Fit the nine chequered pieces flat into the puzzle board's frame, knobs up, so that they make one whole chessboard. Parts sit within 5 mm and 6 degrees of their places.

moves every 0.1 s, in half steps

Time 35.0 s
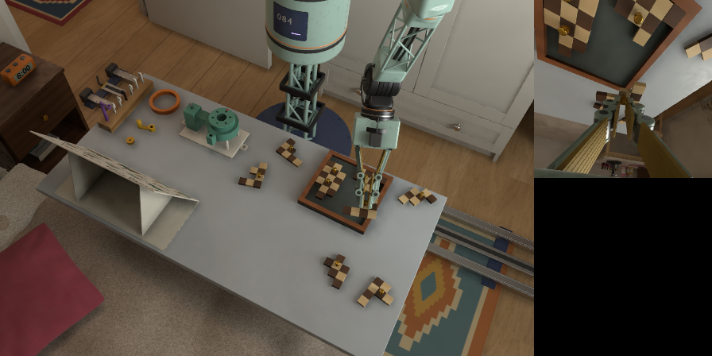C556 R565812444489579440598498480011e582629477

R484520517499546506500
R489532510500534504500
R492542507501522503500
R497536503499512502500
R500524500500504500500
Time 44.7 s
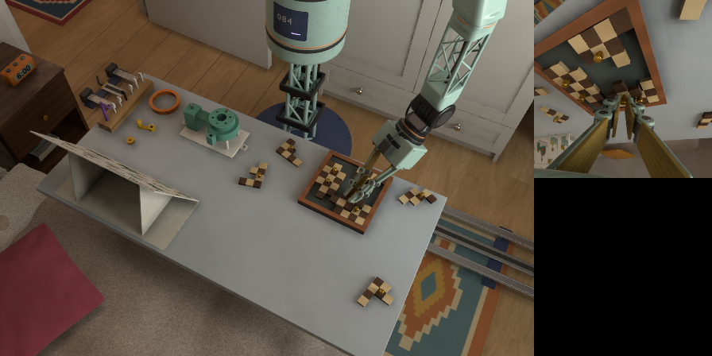C556 R560822455445578471547500412011e604638484

R502506501
R503510499
R501512498
R499512497
R498510499
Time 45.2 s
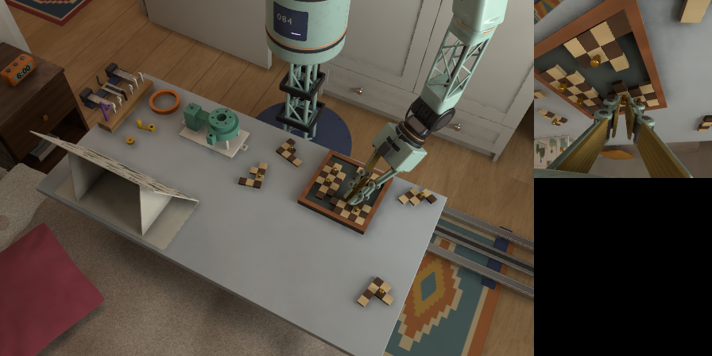C556 R560825455445578471547500412011e605641483

R500506500
hold
hold
R500502500500500500510
R500502500500500500509
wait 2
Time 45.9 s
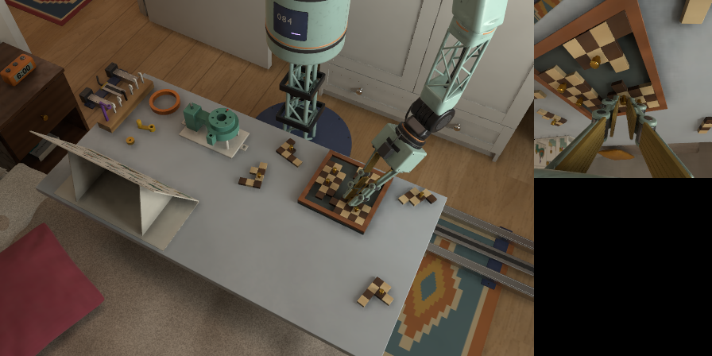C556 R560826455445578471547500412020e605641483

R500496500
R500482500
R497466503
R485458519501508498500
R468460536501516498500
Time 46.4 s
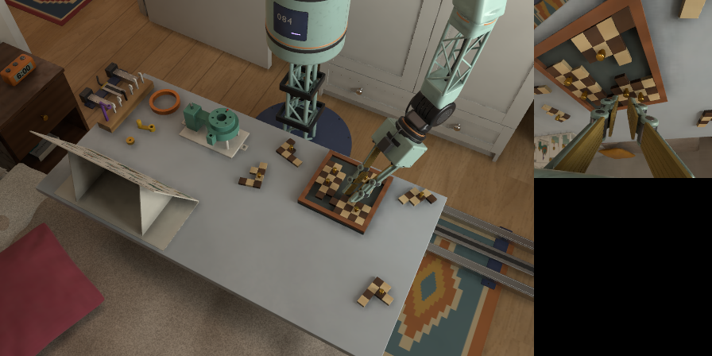C556 R559819457445579472546500411020e603635484

R452472553501524498500
R441486570503530497500
R430494580504534495500
R425498587504538495500
R422502589503540497500
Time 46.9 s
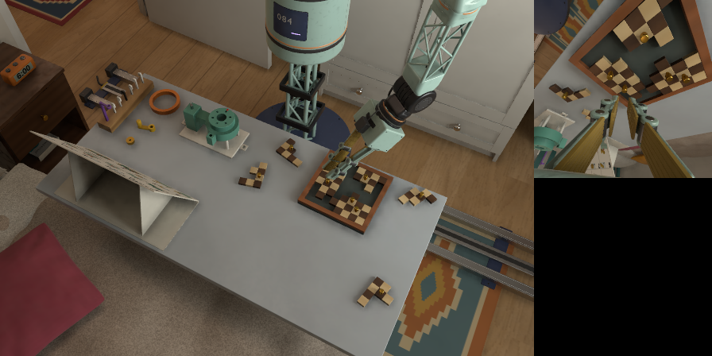C556 R543815475443581487521499402020e593628482

R422502589503540497500
R423500590504538495500
R424502588503538495500
R430506580502534496500
R439510571503530497500
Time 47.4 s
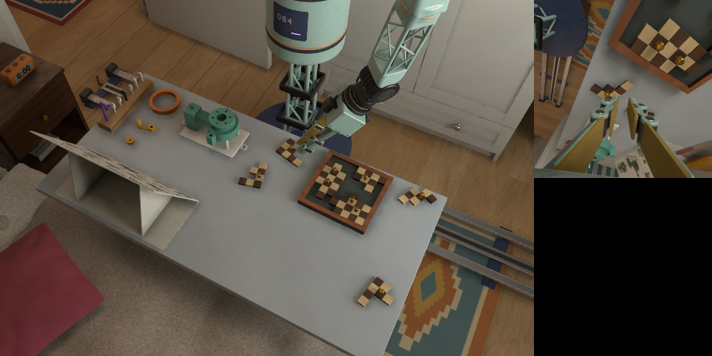C556 R523816498446584505488498401020e575628475

R454516556503524497500
R466522541503518499500
R480520524502512501500
R493516510
R498510504
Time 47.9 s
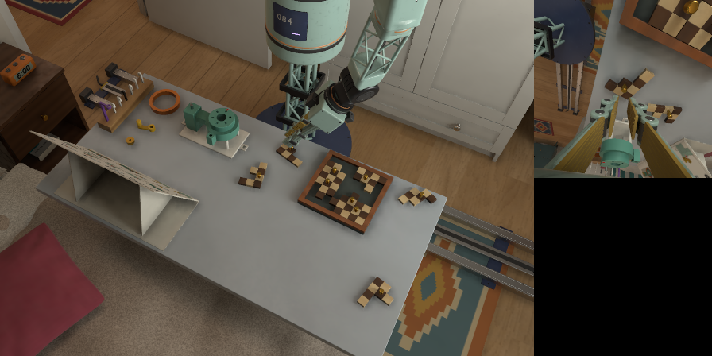C556 R515820507449585513474500403020e565633470

hold
hold
hold
R501508498500500500507
R501518498
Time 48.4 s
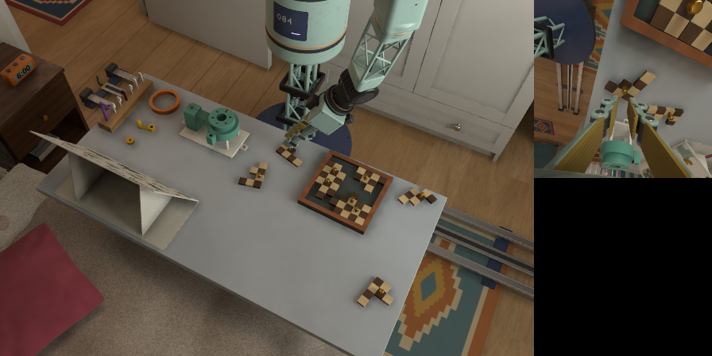C556 R515822507449585514474500403020e565635469

R500526500
R500528500
R500524500
R500518500
R501510498
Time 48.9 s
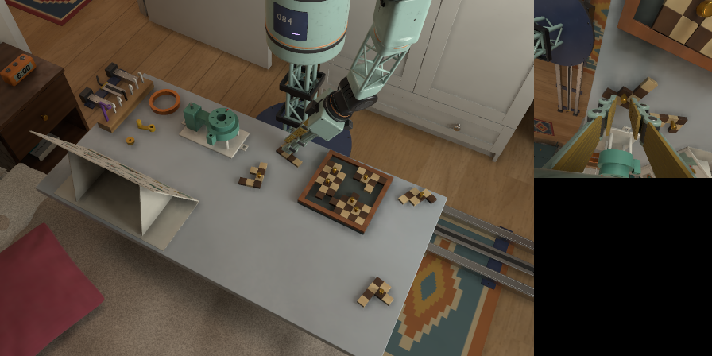C556 R515828507448585514474500403027e566642467

hold
R500500500
hold
R500500500501500498473
hold
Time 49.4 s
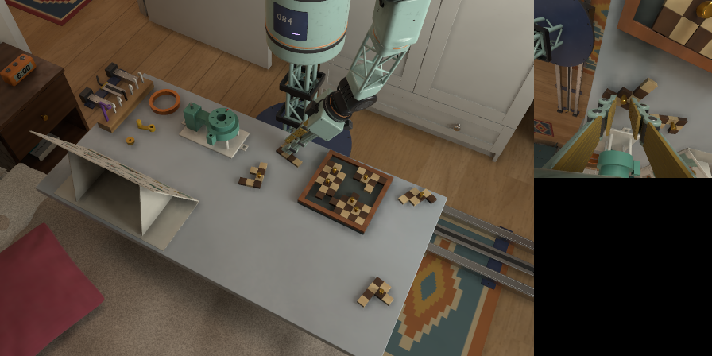C556 R515828507449585514474500403027e565642467

R500500500500500500500
hold
hold
hold
R500496500
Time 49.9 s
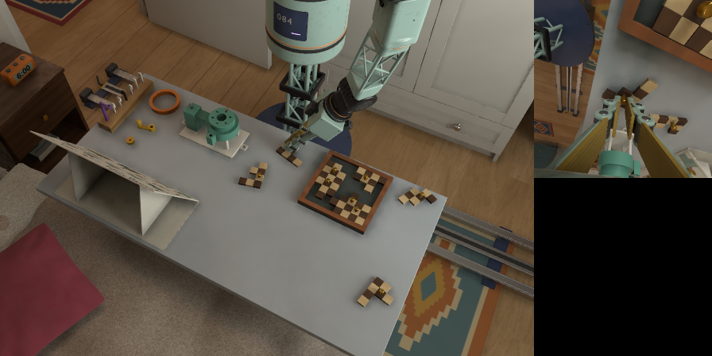C556 R515828507449585514474500403011e565642467

R500480500
R501460498500498500500
R502444490500492500500
R504440478502482501500
R509450460501468503500
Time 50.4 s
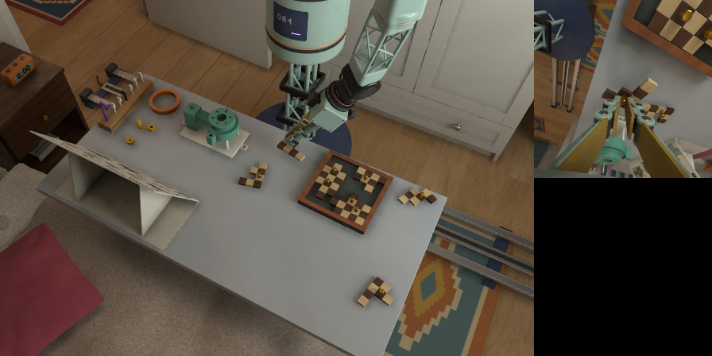C556 R516816504449585509484500401011e565630471

R513464447501454503500
R518480438499444502500
R520488432497438501500
R525496430497432501500
R529500432497428501500
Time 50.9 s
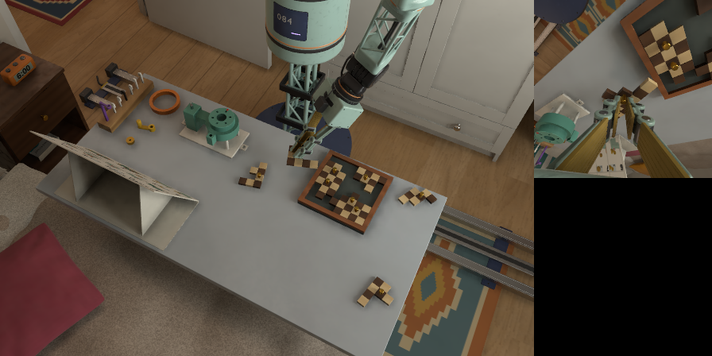C556 R520811488450585484532502405011e571625475

R531502437496426500500
R530502444496426498500
R532502449497426497500
R532502453497426497500
R532500460497426497500
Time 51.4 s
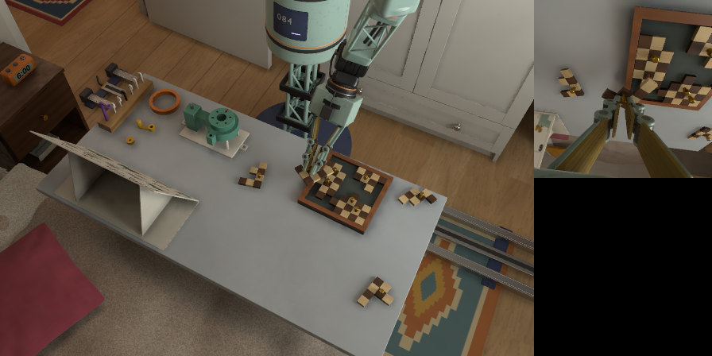C556 R529812474470585457584503446011e564629471

R533502467498424495500
R532502473498424495500
R531502477499424493500
R531500481499424493500
R527500488500424491500
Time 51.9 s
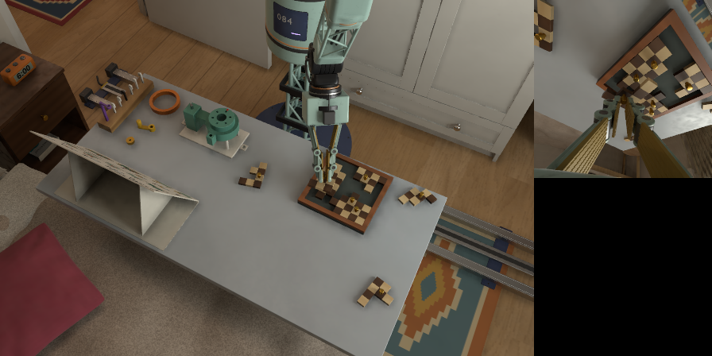C556 R539812466506585447598504517011e539630467

R528500495502424492500
R527500499502424492500
R526502505503424493500
R524500511503424493500
R521500516503426495500
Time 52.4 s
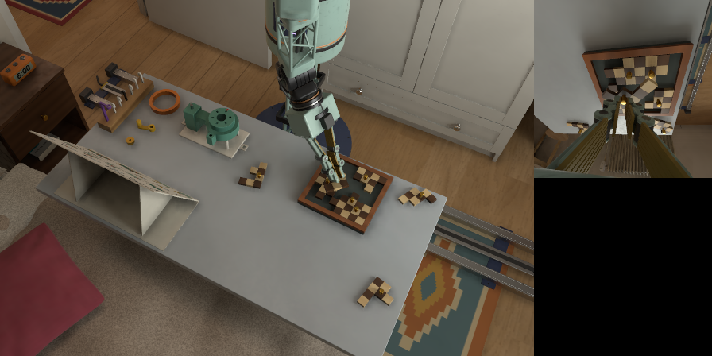C556 R547812467539585464566502576011e512626469

R518500519503432495500
R515504520503438497500
R512508521503444499500
R511512520501452498500
R506518520503460499500
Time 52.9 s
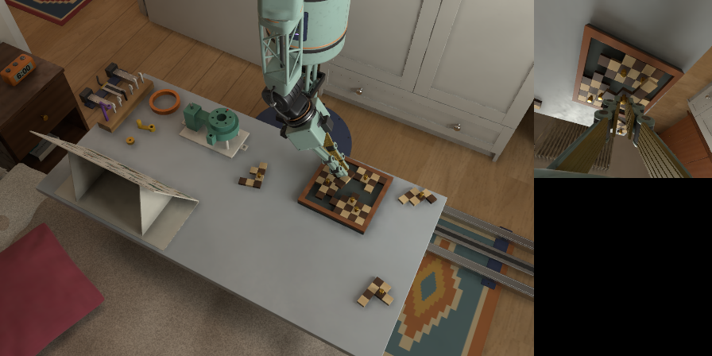C556 R550813473552585489519501598011e505624471

R505530518503468499500
R505542513500478500500
R504538506500488500500
R500528504
hold
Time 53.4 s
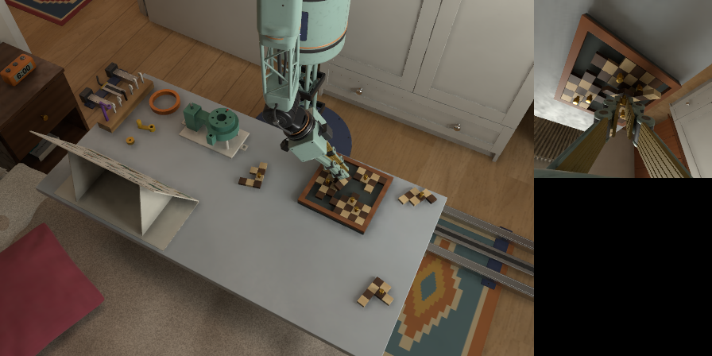C556 R552820475554584498505499600011e504631467

R498516504
hold
hold
R497496503499498502500
R496474505
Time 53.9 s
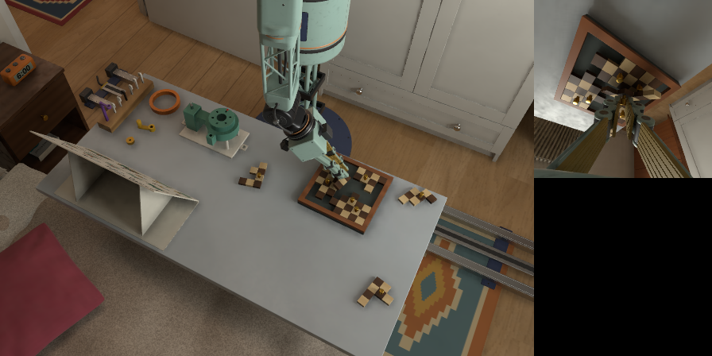C556 R551819475554584498505499600010e504631468

R496450505496500500500
R489442506500498496500
R467460514500490485500
R443482522498486475500
R426494528496484465500
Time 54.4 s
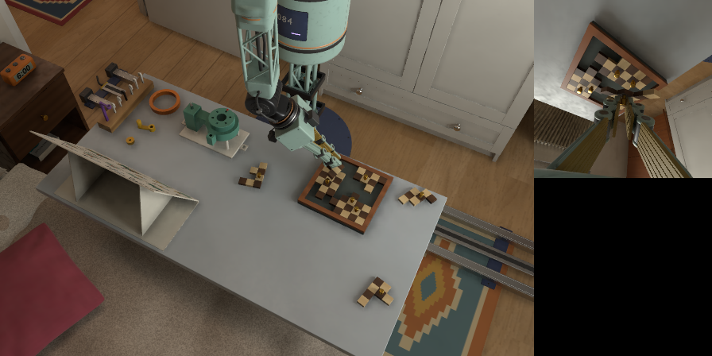C556 R543809478562578499498503600010e493623473

R421498532497482463500
R416506534497482463500
R416514534497480463500
R424526531498482466500
R440538525501488474500
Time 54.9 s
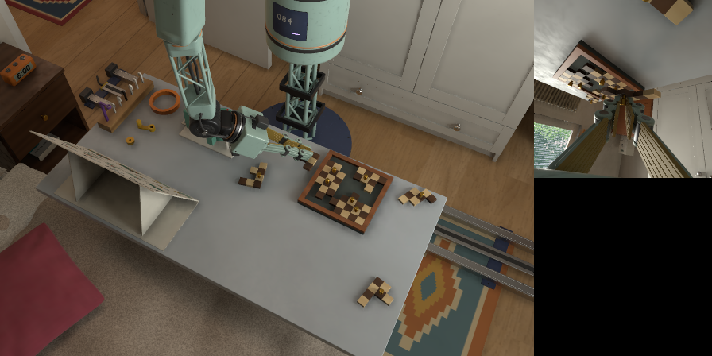C556 R522812487583555509483509598010e454645479

R464550516500492485500
R482556510
R496556505
R499554502
R498544499
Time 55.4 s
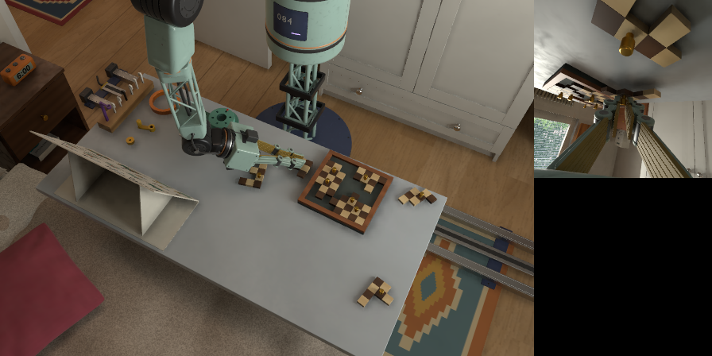C556 R518826489585551512481509598010e446664479

R500530500
R500514500
hold
R500502500500500500500
hold
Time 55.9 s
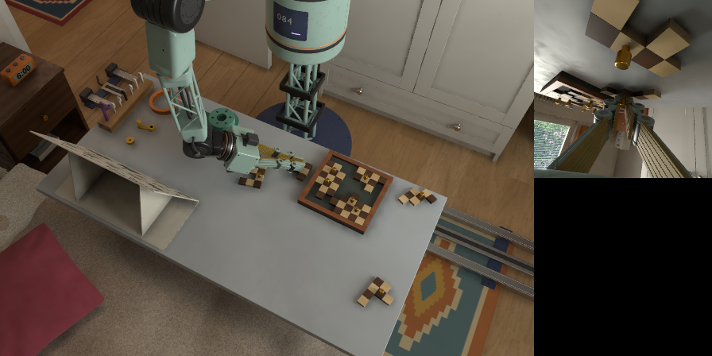C556 R518829488585551512481509598010e446667478

R500502500498500499516
hold
hold
hold
hold
hold
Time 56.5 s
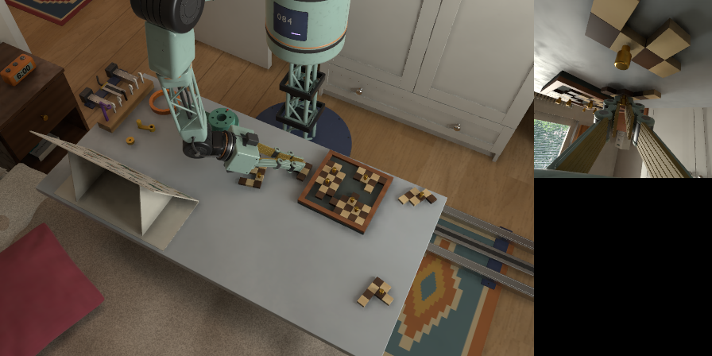C556 R518829489585551511481509598010e446668478

hold
hold
hold
R500498500500506509500
R503494499502514521500
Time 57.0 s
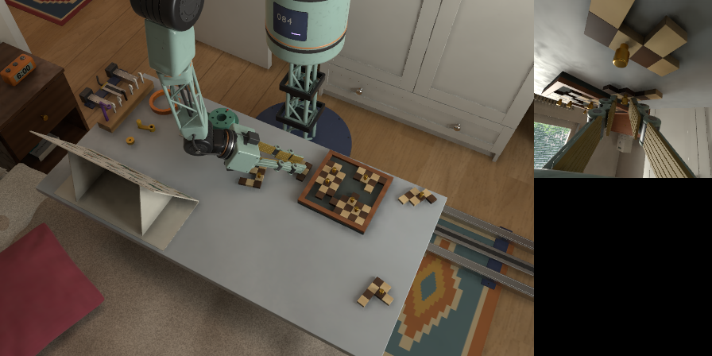C556 R518829488583555509484509598027e446666479

R504492500503520532500
R504492500507522538500
R504494500507524538500
R505498498507524536500
R504502500508518530500
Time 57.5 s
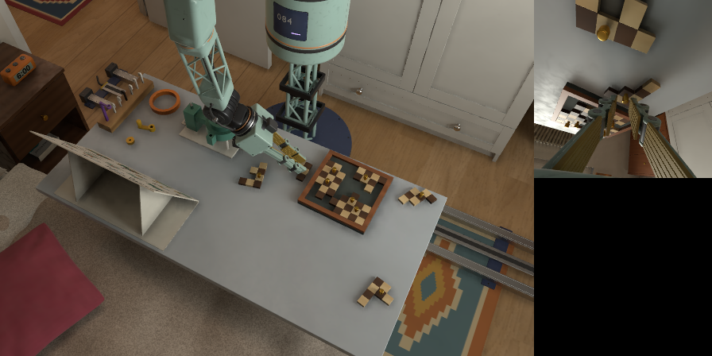C556 R520828488563578496505502600027e458646477

R504502500505512522500
R503502499502506514500
hold
R500500500
hold
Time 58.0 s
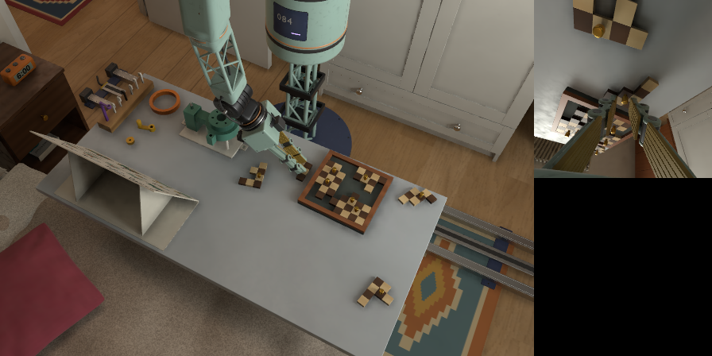C556 R520828488556583495509501600027e465642475

R500500500500500500473
hold
hold
hold
hold
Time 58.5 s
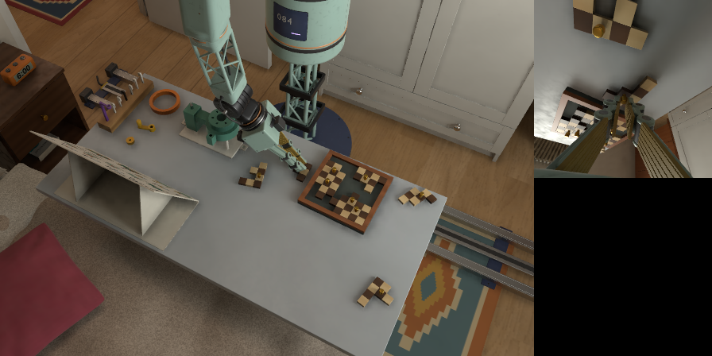C556 R520828488555583495509501600011e465642475

hold
R500498500
R500484500
R500464500
R509448500
R521440497
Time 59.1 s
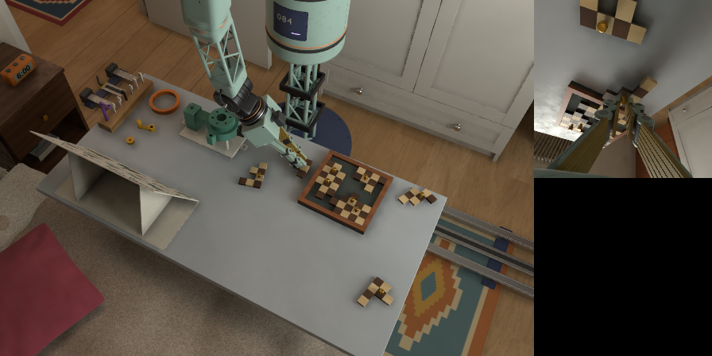C556 R521821488555583494509501600011e467634477

R545444494
R570456492501500498500
R595476491
R609492488
R606506489499502497500
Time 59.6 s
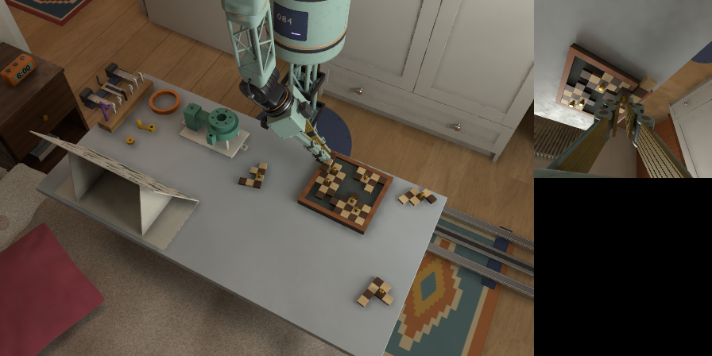C556 R541812486554584495509500600011e490624473

R592518492
R567530493
R540542494
R519540498
R504528500
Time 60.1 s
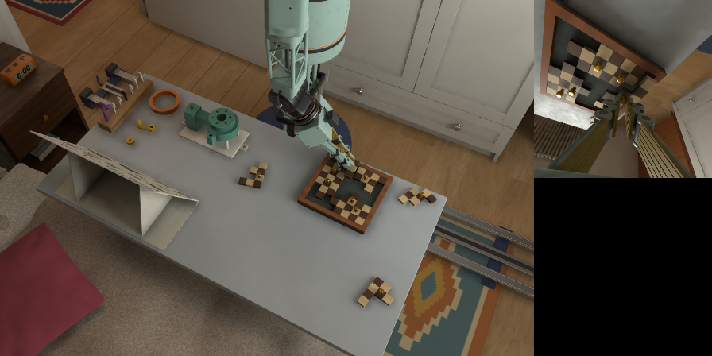C556 R557820484555583494510500600011e507634466

R498516499
R498506499
hold
hold
R500502500500502500500
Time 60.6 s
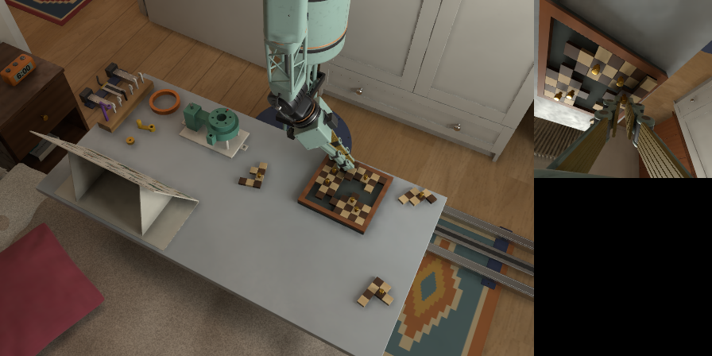C556 R557822484555583494510501599011e507636465

R501506498
R501508498500502500500
R500510500
R499512502
R500514500
